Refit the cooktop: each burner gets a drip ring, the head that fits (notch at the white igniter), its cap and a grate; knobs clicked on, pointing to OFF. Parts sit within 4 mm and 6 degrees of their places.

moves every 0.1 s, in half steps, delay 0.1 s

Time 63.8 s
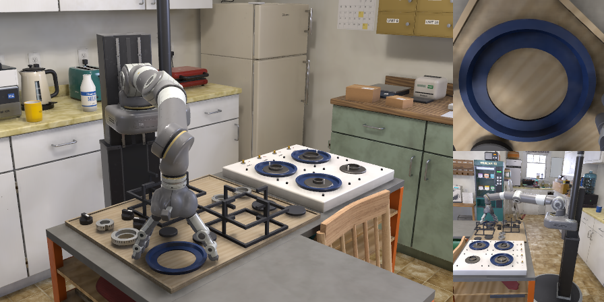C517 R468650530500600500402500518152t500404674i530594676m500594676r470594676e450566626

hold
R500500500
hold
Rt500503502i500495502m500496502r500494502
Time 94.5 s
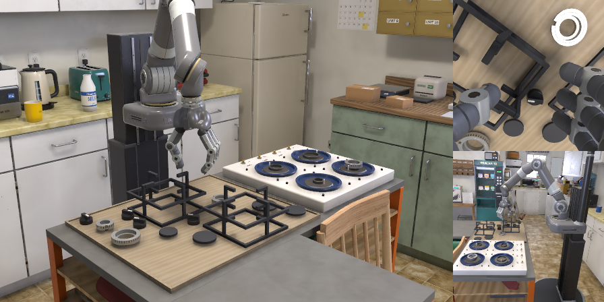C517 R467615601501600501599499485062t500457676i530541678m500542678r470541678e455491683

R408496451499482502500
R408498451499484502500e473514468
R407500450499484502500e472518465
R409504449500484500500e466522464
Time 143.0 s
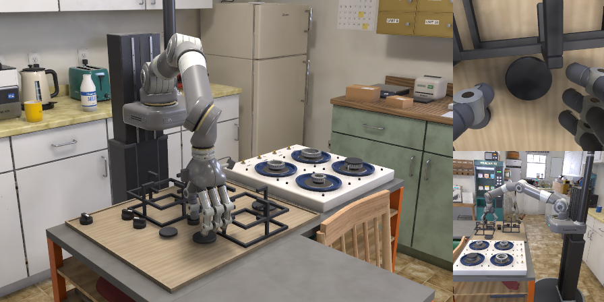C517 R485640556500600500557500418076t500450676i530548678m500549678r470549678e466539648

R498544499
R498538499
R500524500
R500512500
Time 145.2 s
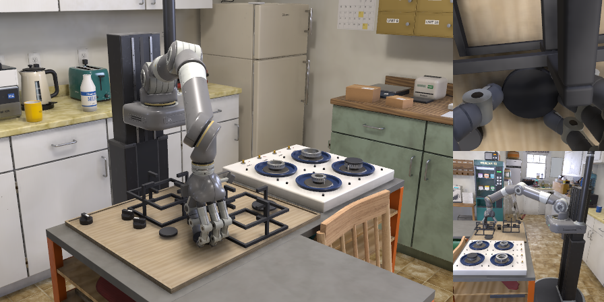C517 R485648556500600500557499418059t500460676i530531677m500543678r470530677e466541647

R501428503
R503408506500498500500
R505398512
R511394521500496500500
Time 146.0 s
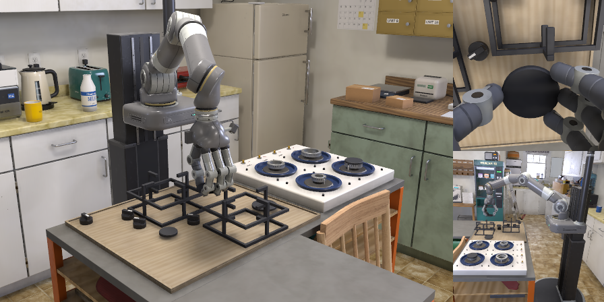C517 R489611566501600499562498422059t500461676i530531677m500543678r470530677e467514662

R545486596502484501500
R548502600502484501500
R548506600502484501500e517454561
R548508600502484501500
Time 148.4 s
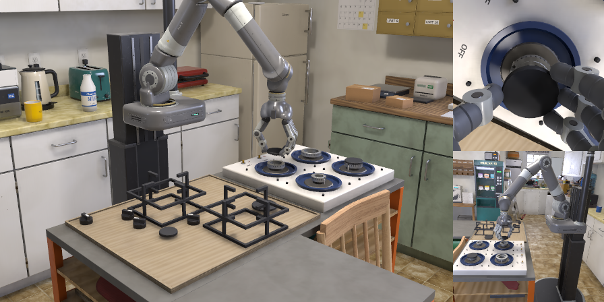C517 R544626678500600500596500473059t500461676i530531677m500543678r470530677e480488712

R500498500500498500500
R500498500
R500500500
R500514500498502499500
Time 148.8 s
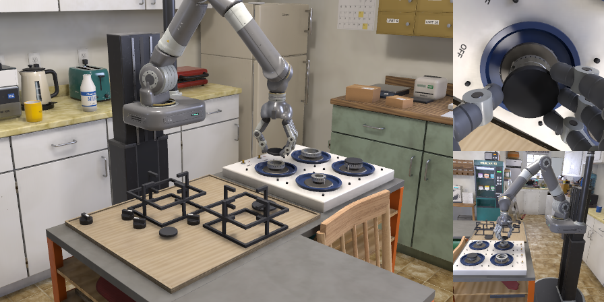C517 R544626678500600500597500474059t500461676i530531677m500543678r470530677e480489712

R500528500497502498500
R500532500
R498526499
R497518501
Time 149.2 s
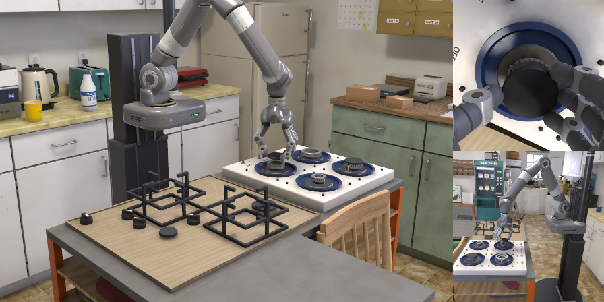C517 R544632678501600498596499473059t500461676i530531677m500543678r470530677e483491710

R500508500
R500504500
R500506500i500495500m500483497r500496499
R499508502
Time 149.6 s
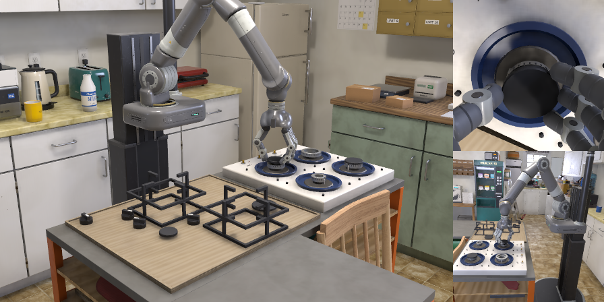C517 R544634678501600498596499473059t500461676i530531677m500543678r470530677e484492710

R500506500
R500502500
R498500499
hold
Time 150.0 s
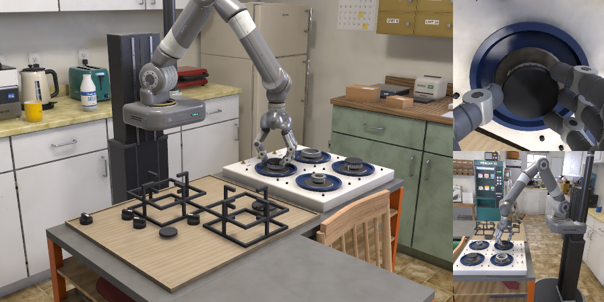C517 R544635678501600498596499473059t500460676i530531678m500543678r470529677e485492710

hold
R500502500t500511498i500496499m500487498r500497499
Rt500504500i500499500m500496500r500499500
Rt500499500i500501500m500501500r500501500
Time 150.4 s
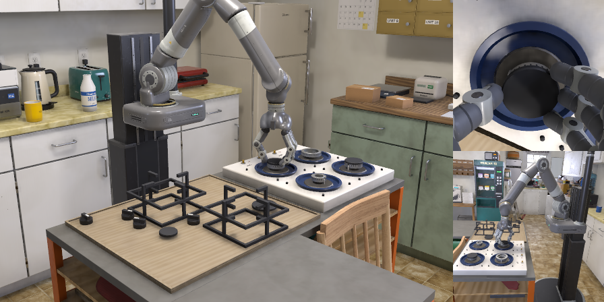C517 R544635678501600498596498473060t500460676i530531678m500543678r470529677e485492710

R500502500t500498500i500502500m500502500r500502500
Rt500497500i500504500m500503500r500504500
Rt500496500i500505500m500504500r500505500
Rt500489500i500515500m500509500r500516501
Rt500492500m500506500
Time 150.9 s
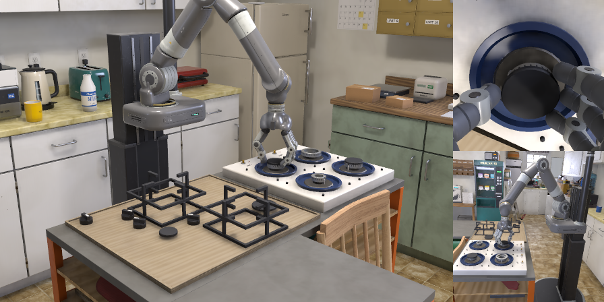C517 R544636678501600498596499473072t500454676i530539678m500549679r470537677e485492710

Rt500495500m500501500
R500496500t500505500i500497500m500496499r500498500
R500482500t500505500i500495500m500490499
R495464497t500505500i500495500m500495500
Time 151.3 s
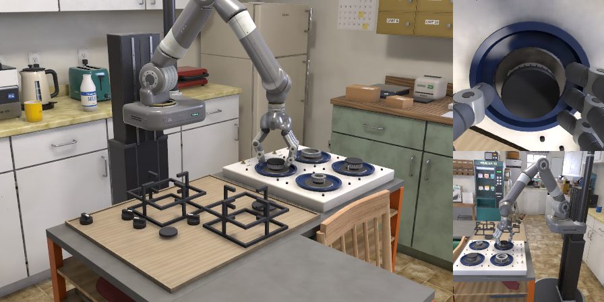C517 R544635678501600498596499473074t500452676i530545678m500549678r470545678e484491710

R481450477t500503500m500495500
R466446452m500499500r500499500
R450458431t500506499i500497500m500498500r500497500
R441472419t500502500i500499500m500499500r500499500
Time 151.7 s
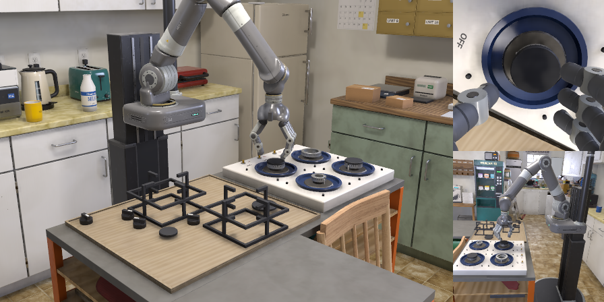C517 R537623669502600498596498473064t500456676i530541678m500543678r470542678e475487709

R439480415502500501500t500500499m500498500
R437484414t500498500i500501500e479496476
R437488414
R439492415
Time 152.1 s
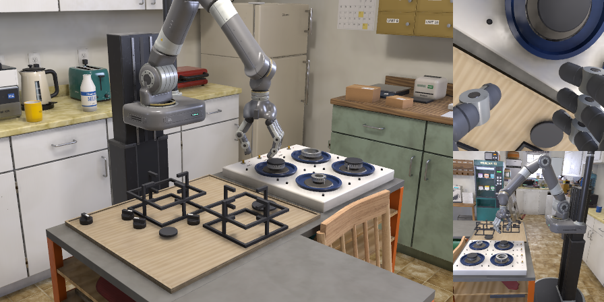C517 R524620652501600499596498474062t500457676i530541678m500542678r470541678e470485704

R438494412
R437494414
R437494414
R437494414
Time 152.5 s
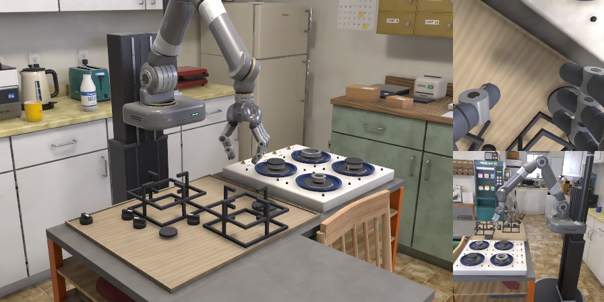C517 R511619633501600499596499474062t500456676i530541678m500542678r470541678e466487696

R437494414
R437496414
R437496414
R438494412
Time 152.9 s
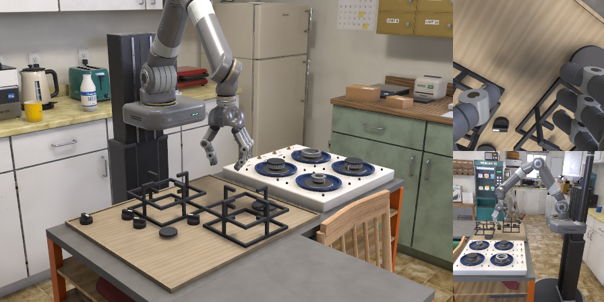C517 R495617612501600499596499474062t500456676i530541678m500542678r470541678e462491686

R437496414
R437498414502500501500
R437500414
R437506414
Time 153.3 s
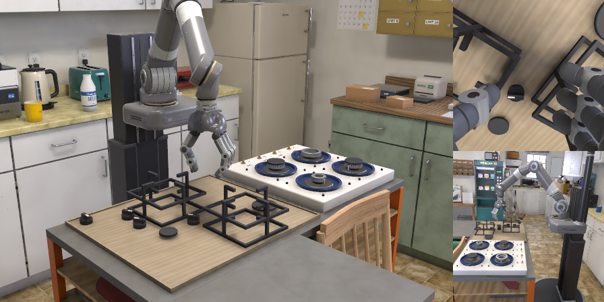C517 R482617595501600501596499474062t500456676i530541678m500542678r470541678e458497675

R437512414
R439520415
R441534419
R444546425
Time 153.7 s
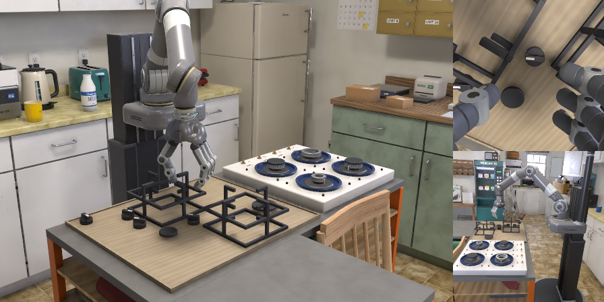C517 R469620576501600501596500474062t500456676i530541678m500542678r470541678e454508661

R457560440
R468570456
R482564475497500501500
R494546490
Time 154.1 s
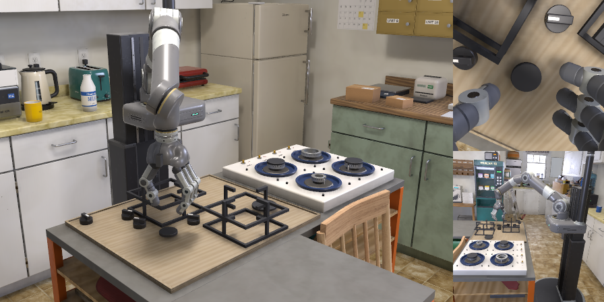C517 R459634564501600501596500473062t500456676i530541678m500542678r470541678e451521651

R501522498
hold
R499500502
hold
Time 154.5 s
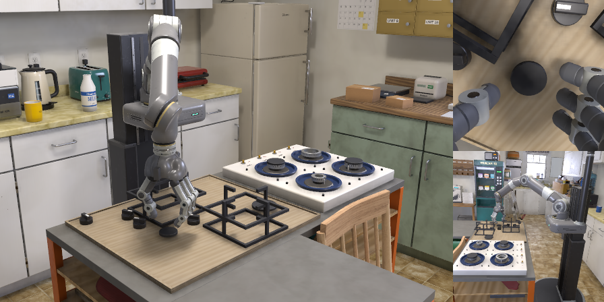C517 R459638564500600500596500474062t500456676i530541678m500542678r470541678e451522651

R500502500
R500512500
R500526500
R500538500
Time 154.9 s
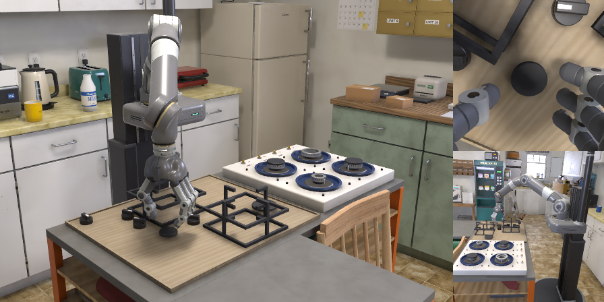C517 R459641564500600500596500474062t500456676i530541678m500542678r470541678e451524650

R502544501e511524490
R502536501
R502526501
R500512500
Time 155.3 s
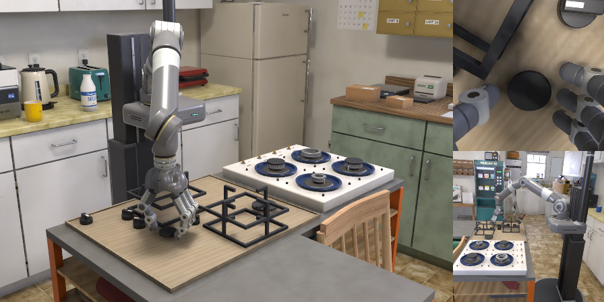C517 R459648564500600500596500474062t500456676i530541678m500542678r470541678e452528648

hold
hold
Rt500504500i500496500m500496500r500496500
Rt500512500i500488500m500488500r500488500
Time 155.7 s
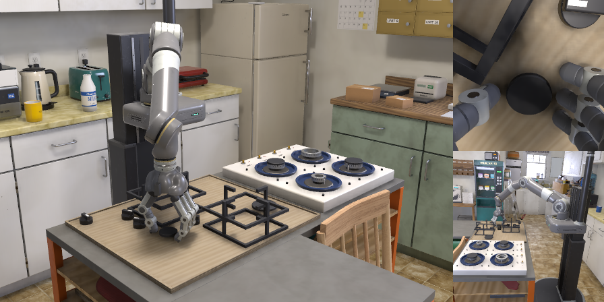C517 R459649564501600500596499474061t500457676i530541678m500541678r470540678e452528648

hold
Rt500512500i500488500m500488500r500488500
Rt500499500i500488500m500502500r500488500
Ri500488500r500488500
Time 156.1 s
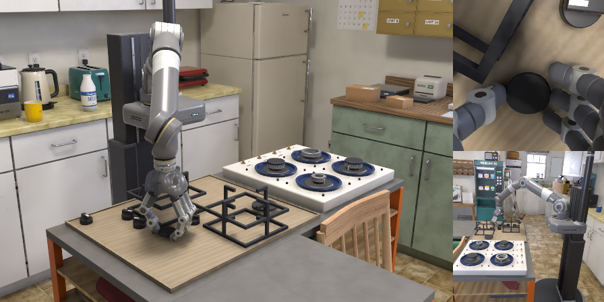C517 R459649564500600500596500473047t500464676i530526678m500534679r470525678e452528648

Rt500505499i500501500m500496499r500501500
Rt500510498i500502499m500492499r500503499
Rt500515496i500501498m500490498r500501498
Rt500515496i500497498m500489498r500497498
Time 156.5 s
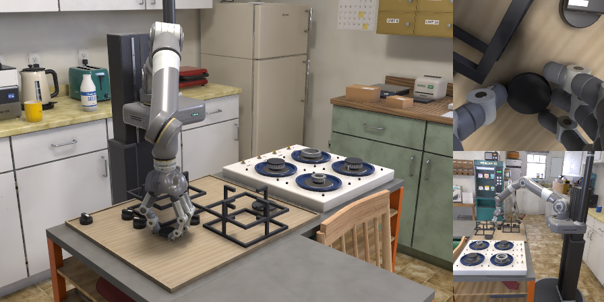C517 R459649564500600500596500474046t500466676i530523677m500535678r470523677e452528648

Rm500488498r500497499
Rm500489498
hold
hold
R502492501
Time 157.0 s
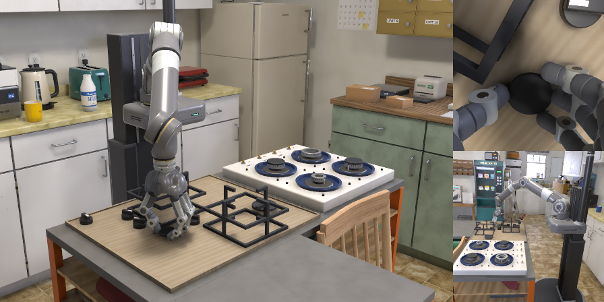C517 R459649564501600500596499474046t500467675i530521676m500535678r470521676e452528648

R499478502
R499456502t500512497m500485497r500498500
R504436505
R516418512i500499500m500483496
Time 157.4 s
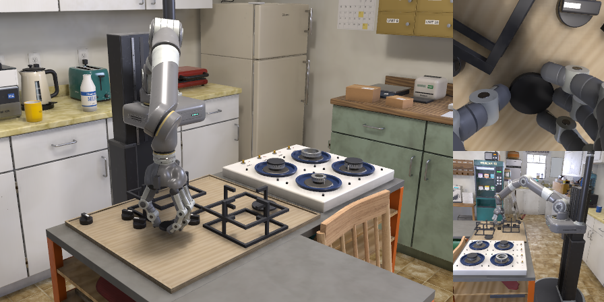C517 R459640564501600500596499474046t500468675i530521676m500537679r470521677e452523651

R528408519
R544414531
R559428542
R573444550
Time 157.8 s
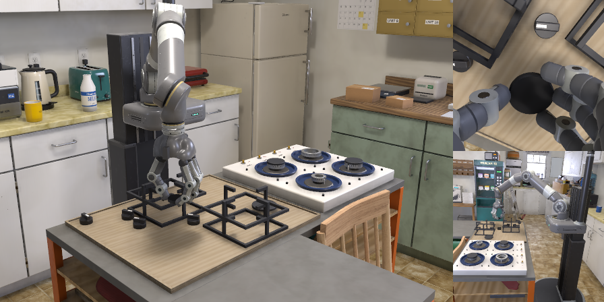C517 R469622571501600499596499474046t500468675i530521676m500537679r470521677e455511660

R581456555
R585470557
R586480558
R585490560
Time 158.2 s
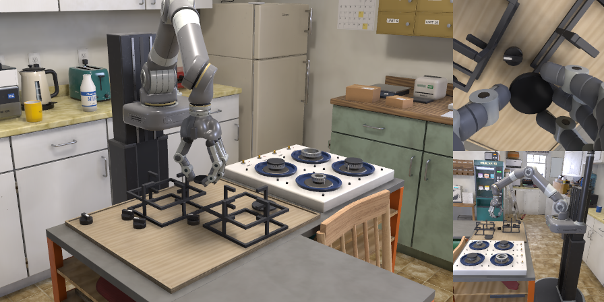C517 R487615583500600499596499473046t500468675i530521676m500537679r470521677e462504669

R585496560
R587500561
R589502562
R588502559
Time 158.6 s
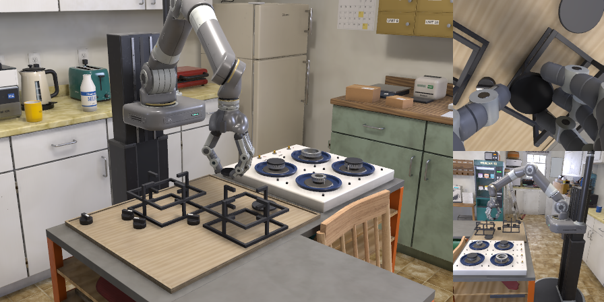C517 R506615596500600500596500473046t500468675i530521676m500537679r470521677e469501676

R587504561
R587504561
R587502561
R588502559
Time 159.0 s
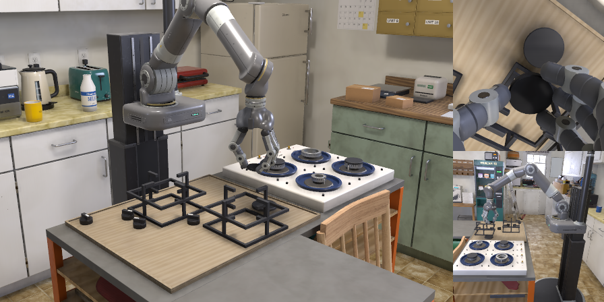C517 R528616611500600500596500473046t500468675i530521676m500537679r470521677e477501682

R588504559
R587504561t500511498i500499500r500497499e542510527
R584506562e544514528
R587506561
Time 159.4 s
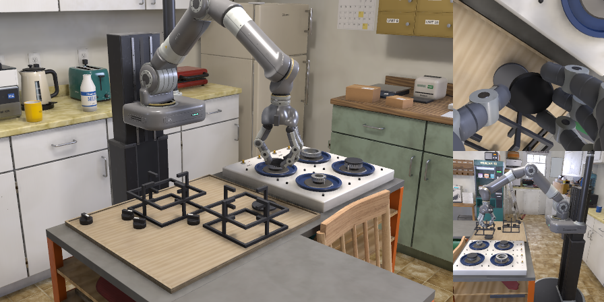C517 R545617623500600500596500473046t500468676i530521676m500536679r470520676e486503688

R586508558
R586510558
R585514560
R580518557
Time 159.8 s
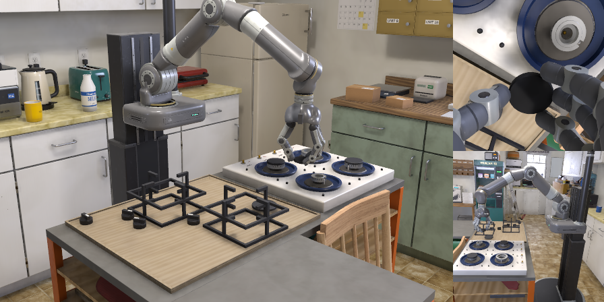C517 R567620637500600500596500473046t500468676i530521676m500536679r470520676e495508693

R571524549
R551526535
R529526522501498498500
R511516509
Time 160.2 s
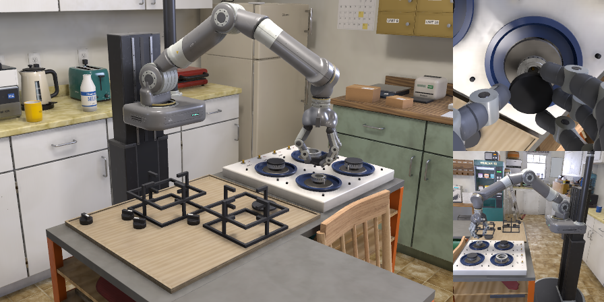C517 R576625644500600500597500474046t500468676i530521676m500536679r470520676e502515695

hold
hold
hold
R498514499498500499500
R497528498498500496500
